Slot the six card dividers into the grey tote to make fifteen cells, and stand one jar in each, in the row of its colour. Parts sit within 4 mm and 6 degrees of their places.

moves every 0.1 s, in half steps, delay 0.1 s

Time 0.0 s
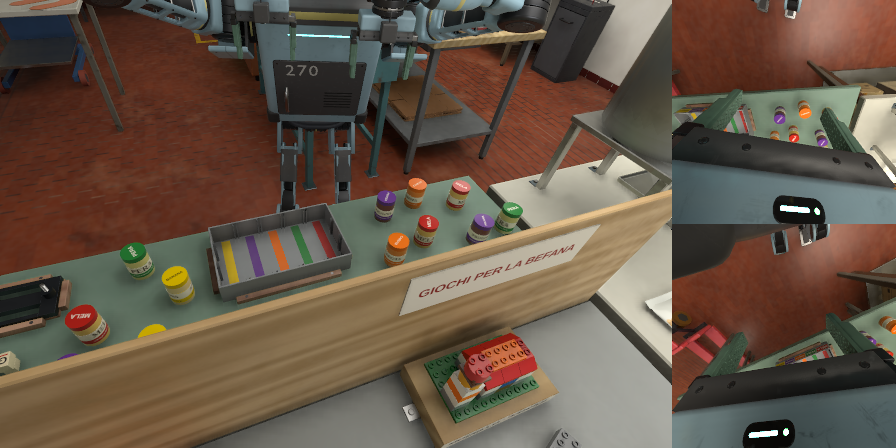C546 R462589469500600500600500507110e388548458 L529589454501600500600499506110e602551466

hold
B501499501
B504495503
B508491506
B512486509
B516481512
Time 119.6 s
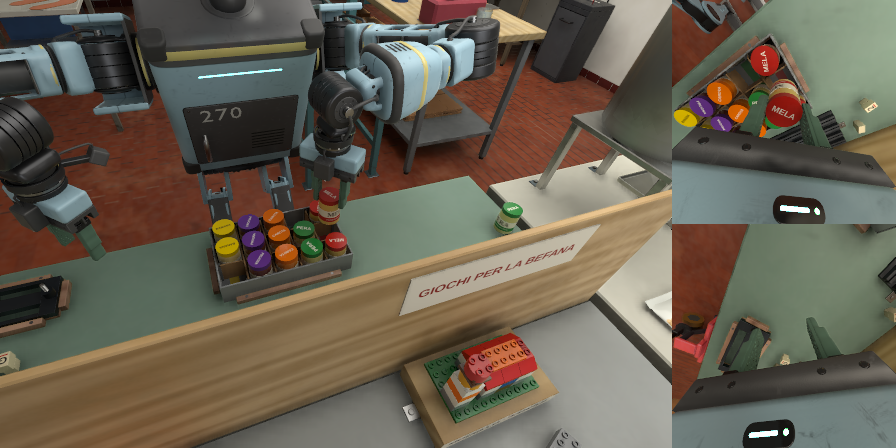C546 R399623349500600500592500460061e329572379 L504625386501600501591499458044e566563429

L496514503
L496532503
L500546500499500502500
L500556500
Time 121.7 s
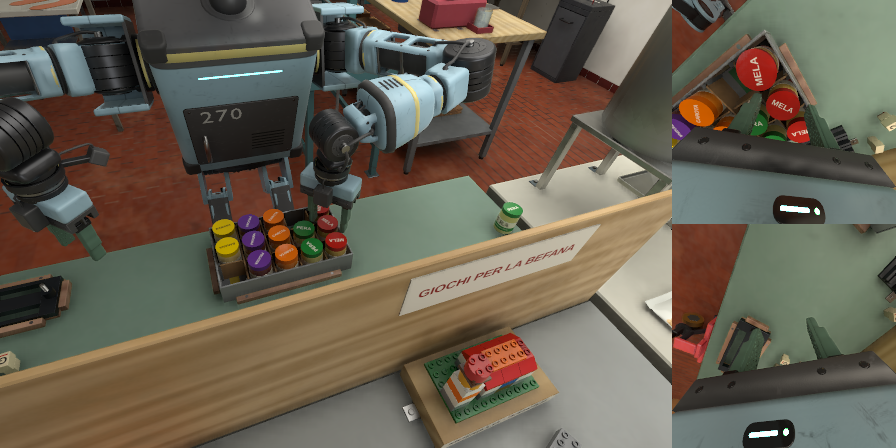C546 R399624349500600500592500460061e329573378 L504639387501600500591499458061e567570427

L561438491
L589462490
L605474485
L612486484
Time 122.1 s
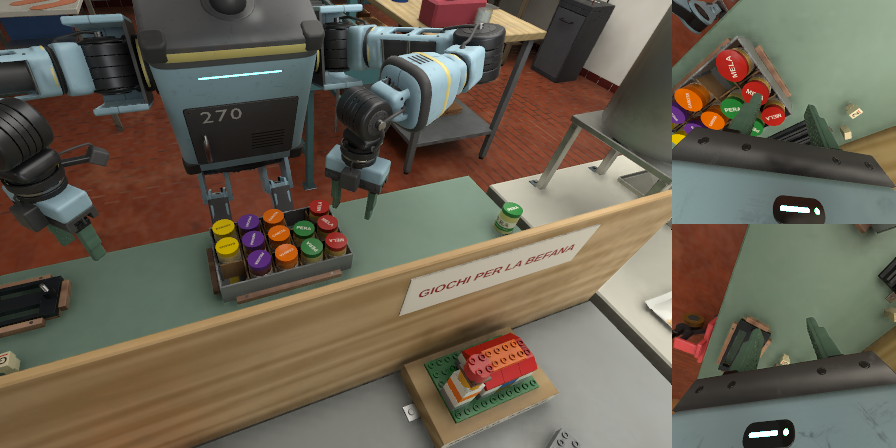C546 R399623349500600500592500460061e329572379 L521628384500600500591500458061e575567439

L612496484e532506555
L614500485
L612500484499500497500
L614504485
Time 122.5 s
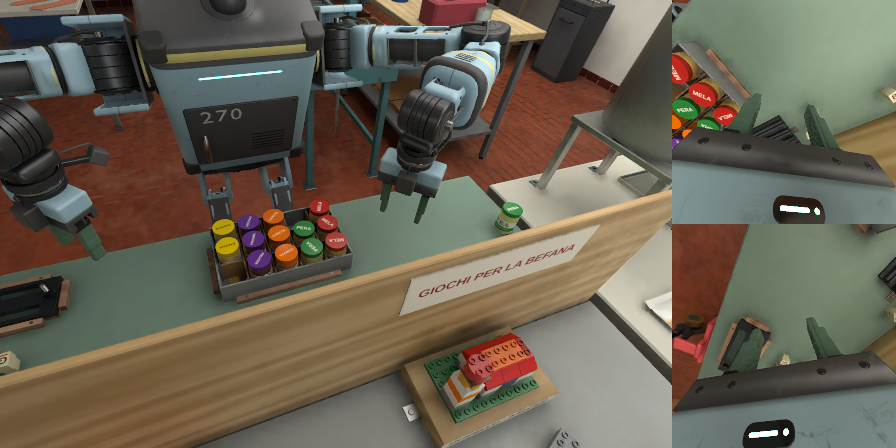C546 R399623349500600500592500460061e329572379 L545628381500600500591500458061e581570449

L614504485
L611502486e509508521
L614502485e505504512
L612502484e502502505
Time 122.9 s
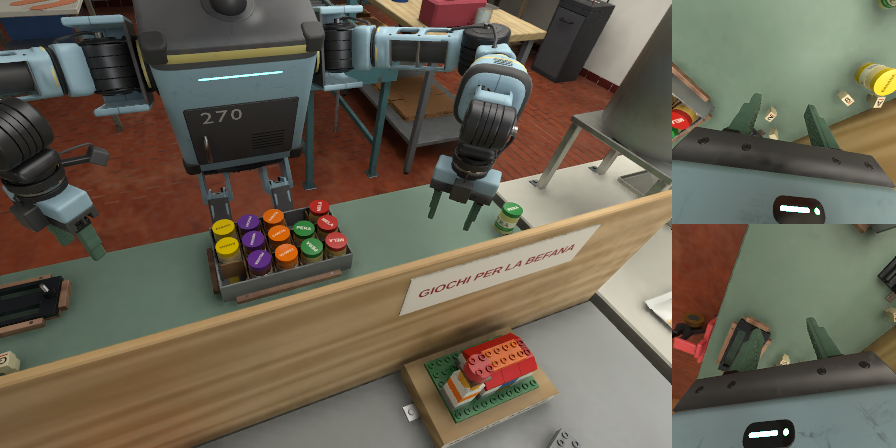C546 R399624349500600500592500460061e329573378 L570629379500600501591500458061e583572454

L612502484
L611508486
L611512486
L600512485
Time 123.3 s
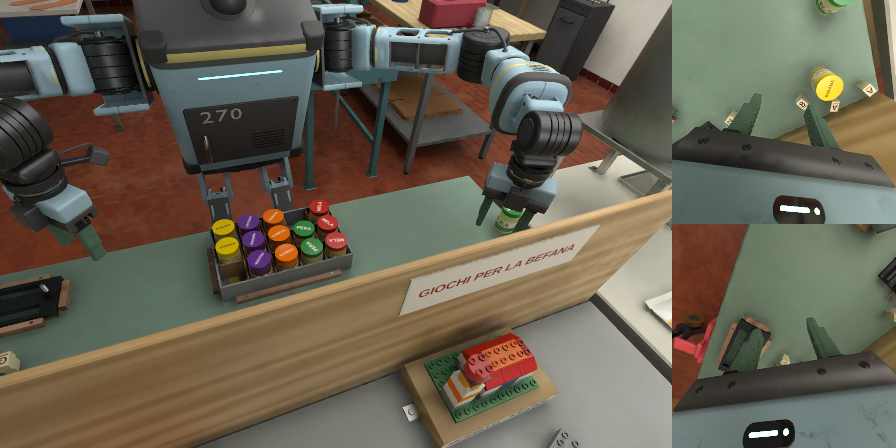C546 R399623349500600500592500460061e329572379 L594630376499600501591501458061e582574451

L583518487
L559524490
L533526493
L512522495
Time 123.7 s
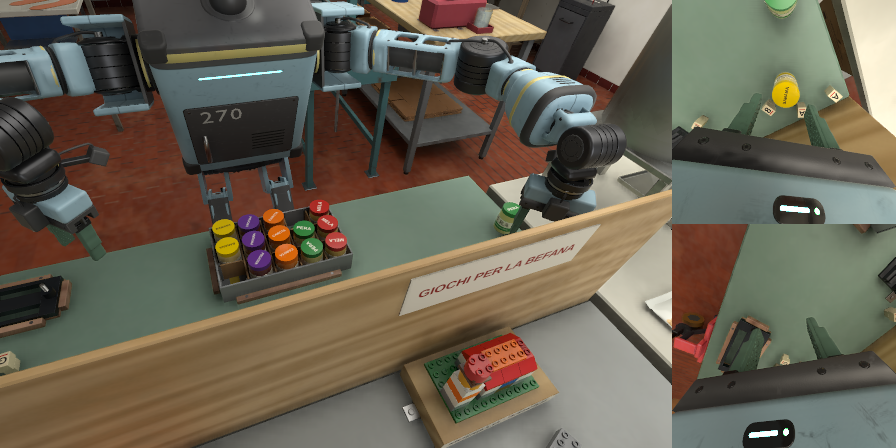C546 R399623349500600500592500460061e329572379 L607634374499600500591501458061e580577446

L504514497
L500508500e500496500
hold
L498500499
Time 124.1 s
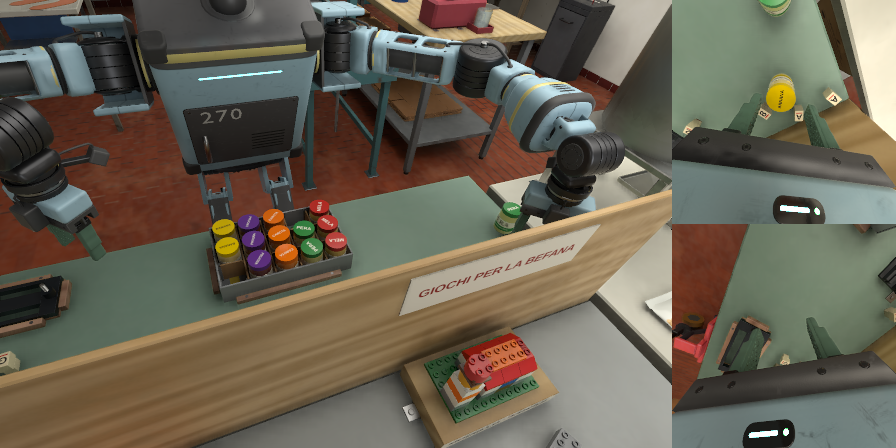C546 R399623349500600500592500460061e329572379 L608636374500600500591500458061e580578445

hold
hold
L496506500
L493514501
L495526502
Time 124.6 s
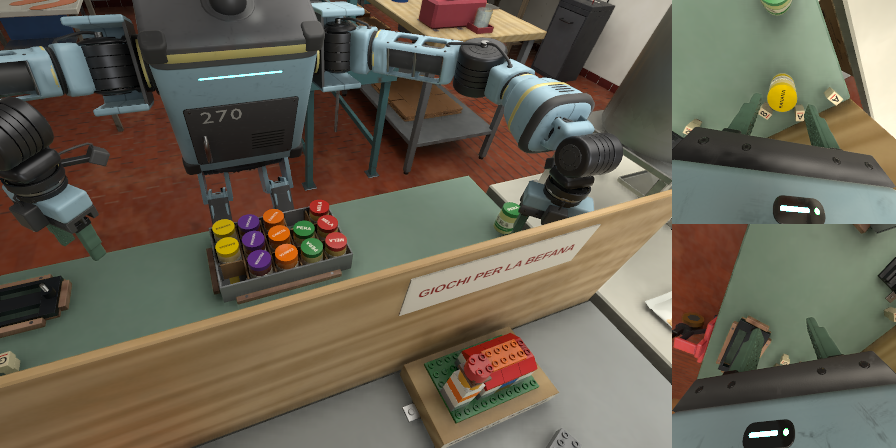C546 R399623349500600500592500460061e329572379 L607637374500600500591500458061e580578445

L496534500
L498532499
L500524500
L500514500
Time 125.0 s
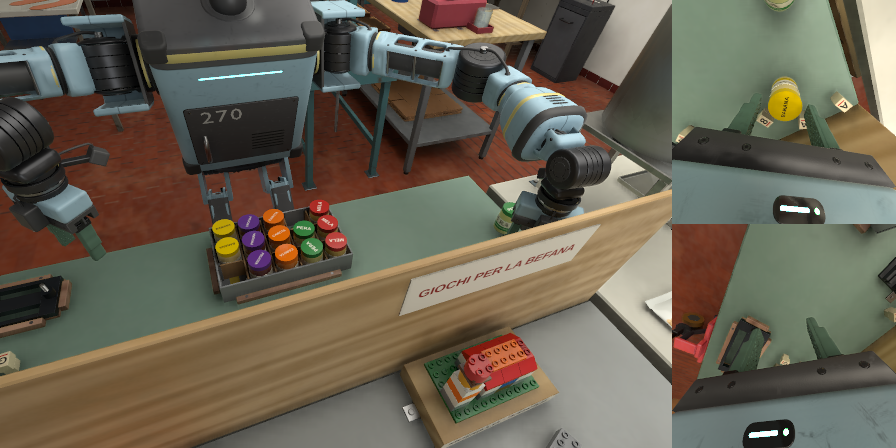C546 R399623349500600500592500460061e329573379 L607643374500600500591500458061e580580445

L500508500
hold
L500502500
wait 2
L502500501500500500460
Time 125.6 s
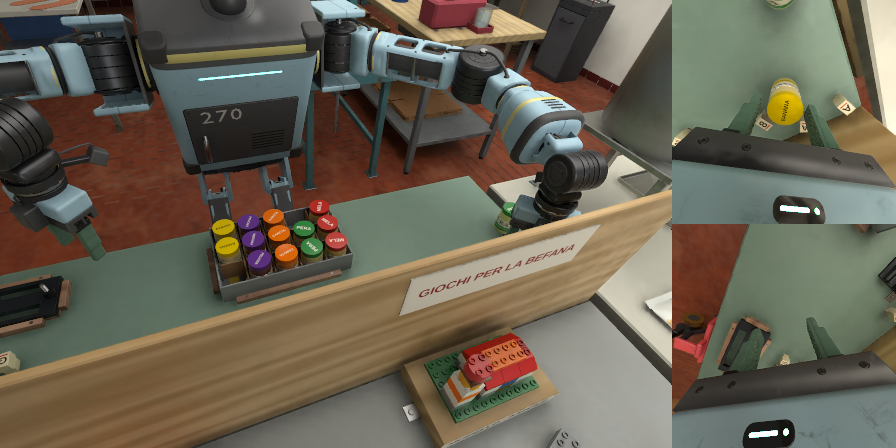C546 R399623349500600500592500460061e329573379 L607645374500600500591500458061e580581445

L500500500500500500460
L500500500500500500460
L500500500500500500460
L500498500500500500490
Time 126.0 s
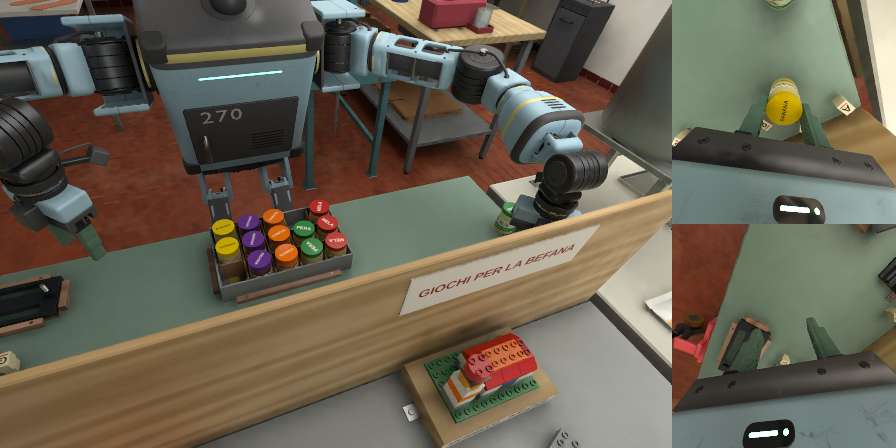C546 R399623349500600500592500460061e329573379 L607645374500600500591500458044e580581445

L500488500500500500490
L500472500500500500490
L496446500
L485426499
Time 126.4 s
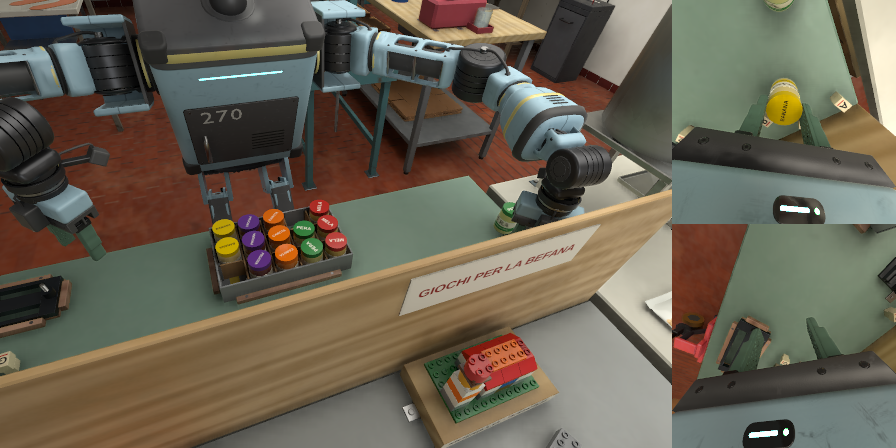C546 R399623349500600500592500460061e329573379 L606640374500600500591500458044e580579446

L464414495e499460506
L440416494e498456508
L415430490e497462505
L402454489e496474498
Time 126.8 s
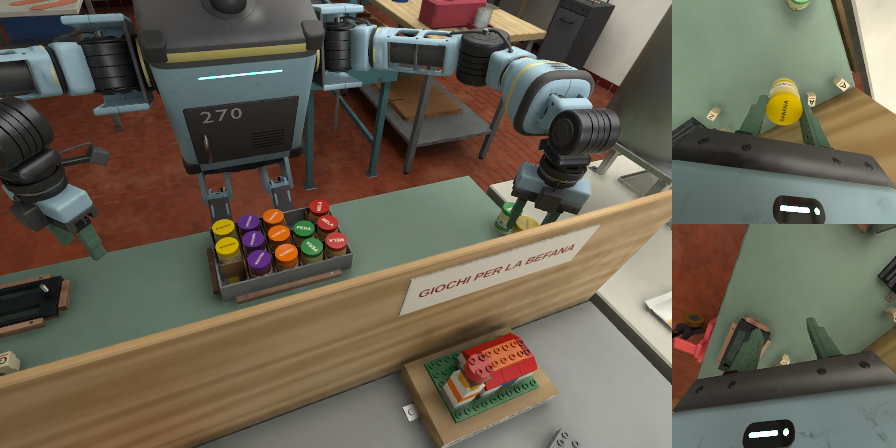C546 R399623349500600500592500460061e329572379 L595623373500600500591500458044e580571448

L392472486e494482495
L390480485e492488489
L388492486e490492481
L387498488e486490475
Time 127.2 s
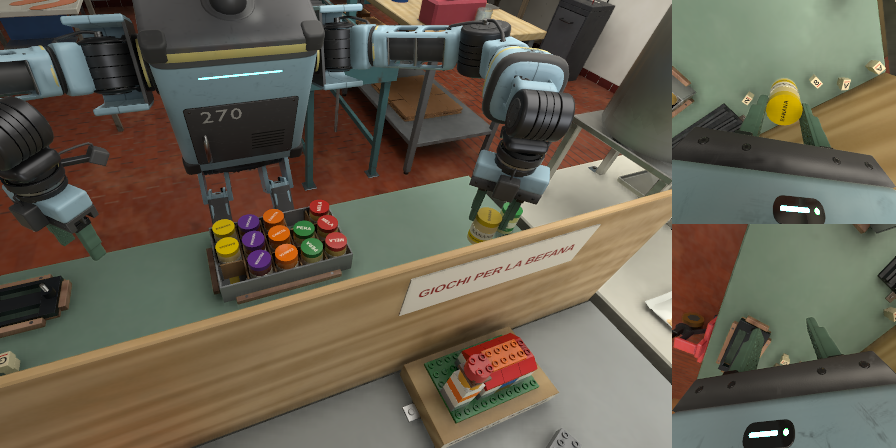C546 R399624349500600500592500460061e329573379 L571619370501600500591499458044e579568445

L388498486e480486469
L388498486e477486463
L388500486e472488458
L388502489e470492455
